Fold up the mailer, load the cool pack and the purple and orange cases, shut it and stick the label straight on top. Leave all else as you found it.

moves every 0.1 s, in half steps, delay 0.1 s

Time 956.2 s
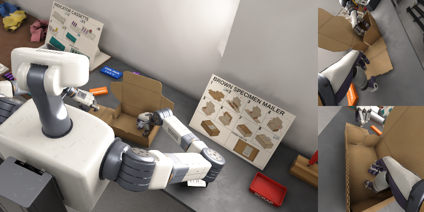C546 R496777470488599493446499584026t516526624i521567625m504566624r488569621l472572610e558715386 L426776499514598516403510522027t516482607i516424608m506456574r490460566l479461560e337703453

L507544504
Rt499503499 L512552501500500500500
Rt499502500i500501500 L515532500
Rt499501500 L515512500
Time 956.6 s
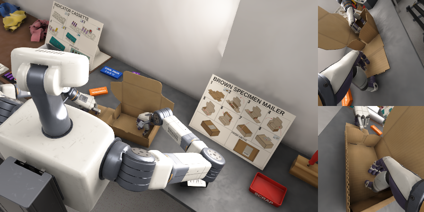C546 R496777470488599493446500584026t516526624i521567625m504567624r488570621l472572610e559715386 L428782499514598516403510522027t516482606i516424608m506456574r490460566l479461560e339707453

L516512496
L513512497
Rt499503500 L513512497
Ri500499500 Lt502499500
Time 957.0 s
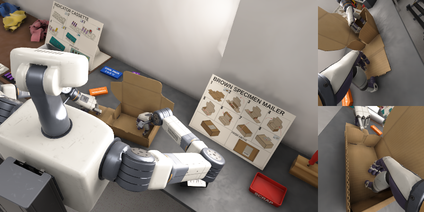C546 R496777470489599493446500584027t516526624i521568625m504566623r488569621l472572610e558715386 L429782498513598517403509522028t515484607i516424608m506456574r490460566l479461560e340707454

hold
hold
L506506500494502484500t502498499
Ri500501500 L504500501491502469500e491516479
Rt499502500 L500494502489500462500t502498499
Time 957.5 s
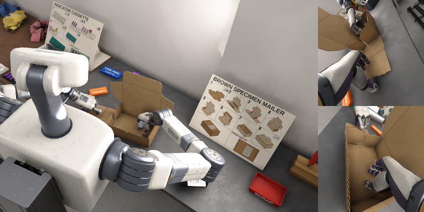C546 R496777470488599493446500584026t516526624i521567625m504566623r488569621l472572610e558715386 L429781498519597515404515523029t515484607i516424608m506456574r490460566l479461560e339708453

L500492502490498465500t503497499
L500498502494500482500
Rt499503500 L501502502500500502500
Ri500499500 L501506504502500515500
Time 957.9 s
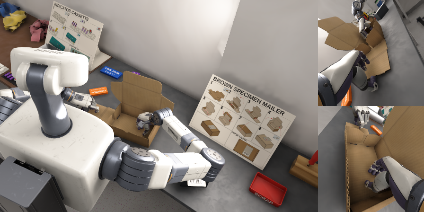C546 R496777470488599493446500584027t516526624i521568625m504566623r488569621l472572610e559715385 L428780498535593511408532522027t517482606i516424608m506456574r490460566l479461560e338711449

L499508504505500520500
L499516504506500526500
L503520503507500529500t500501500
Ri500501500 L510516500505498520500t499501500
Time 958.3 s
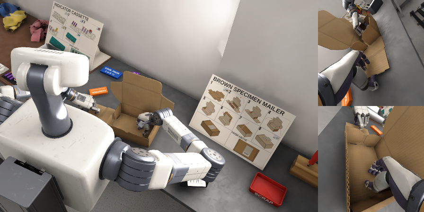C546 R496777470488599493446500584026t516526624i521567625m504567624r488570621l472572610e558715385 L427781498521597514404517523025t518481606i516424608m506456574r490460566l479461560e338708452

Rt499502500 L515512498500500506500t498502501
Rt499501500 L513504497496500491500t498502501
L508496500493500478500
Rt499502500 L506490501491500471500
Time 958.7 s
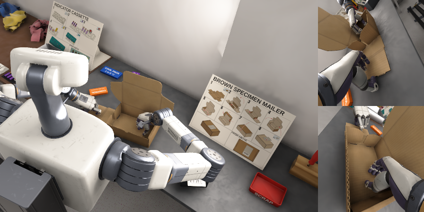C546 R496777470489599493446500584027t516526624i521568625m504566623r488569621l472572610e558715386 L429781498518597515404515522029t516484607i516424608m506456574r490460566l479461560e339707453

Rt499504500i500499500 L505484503491500469500t499499499
Rt499505500i500498500 L505480503491500469500
L505480503493500469500t499498499e494516482
L508480502496500476500t499498499
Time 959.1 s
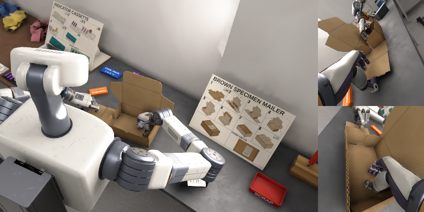C546 R496777470489599493446500584026t516526624i521566625m504566624r488569621l472572610e558715385 L429778498537592510409535521029t516484607i516424608m506456574r490460566l479461560e337710449

Rt499503499i500501500 L510478502496500483500t500497499
Rt499502499 L510476500497500487500
Rt499501500i500502500 L512476501497500489500t500497499
L517468498497500489500
